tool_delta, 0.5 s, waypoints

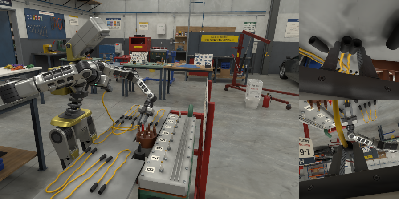R -208 265 1074, 36 58 73, -90 0 44, 16. L -51 592 1399, -36 77 -53, 83 0 -56, 33. Base. Camera 610, 0 28 96, 100 -2 0

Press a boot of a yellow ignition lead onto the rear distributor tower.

R460476394507494505484 L500500500500500500497 B500500500
